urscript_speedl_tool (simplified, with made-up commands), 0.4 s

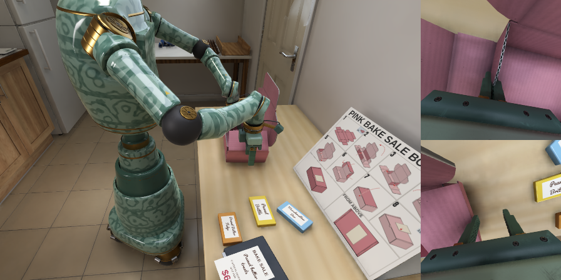R 152 522 642, 3 100 0, 2 0 -100, 52. L 153 584 947, 29 96 0, 1 0 -100, 2. Base. Camera 603, 1 57 82, 100 -1 0

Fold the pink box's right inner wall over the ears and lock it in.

right: speedl(in_tool([0.005, -0.020, -0.056, 0.05, 0.22, -0.01]), a=5)
right: rq_move(134)
left: speedl(in_tool([0.000, 0.000, 0.000, 0.00, 0.00, 0.00]), a=5)
left: rq_move(255)
set_base([0.000, 0.000, 0.000])
